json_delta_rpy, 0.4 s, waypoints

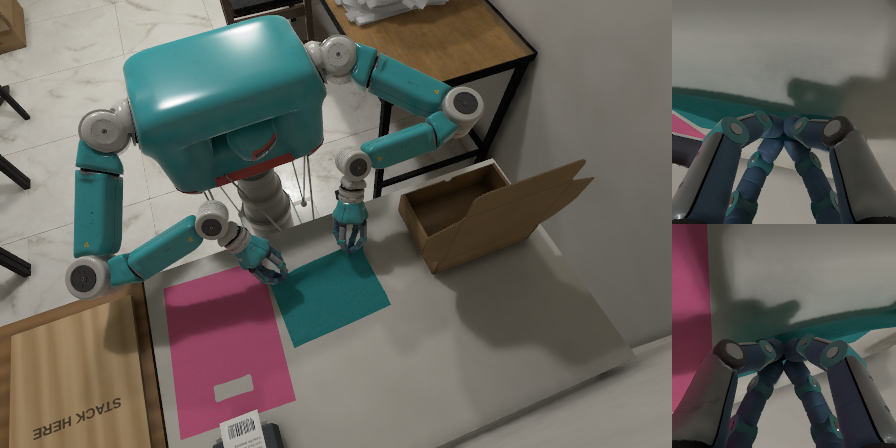R 415 -36 40, 51 43 -74, 41 64 65, 6, tips 0 -10 123, 9 0 122, 0 9 123, -10 0 123. L 415 144 43, 53 -29 -80, -47 69 -56, 5, tips 0 9 123, 9 0 122, 0 -9 123, -10 0 122. Base. Camera 811 -25 944, -46 16 -88, 39 92 -3

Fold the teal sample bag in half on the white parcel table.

{"right": {"position": {"x": -6.8, "y": -0.7, "z": -7.3}, "rotation": {"roll": -0.3, "pitch": -0.9, "yaw": 0.0}, "grip": 0.03, "thumb": {"thumb_x": 0.0, "thumb_y": 1.0, "thumb_z": -0.5}, "index": {"index_x": -0.1, "index_y": 0.0, "index_z": -0.1}, "middle": {"middle_x": 0.0, "middle_y": -0.2, "middle_z": 0.0}, "ring": {"ring_x": 0.7, "ring_y": 0.0, "ring_z": -0.2}}, "left": {"position": {"x": -6.4, "y": 0.3, "z": -6.3}, "rotation": {"roll": 0.1, "pitch": -0.9, "yaw": 0.0}, "grip": 0.00, "thumb": {"thumb_x": 0.0, "thumb_y": -2.3, "thumb_z": -0.9}, "index": {"index_x": -3.3, "index_y": 0.0, "index_z": -1.1}, "middle": {"middle_x": 0.0, "middle_y": 4.0, "middle_z": -2.1}, "ring": {"ring_x": 2.1, "ring_y": 0.0, "ring_z": -1.1}}}
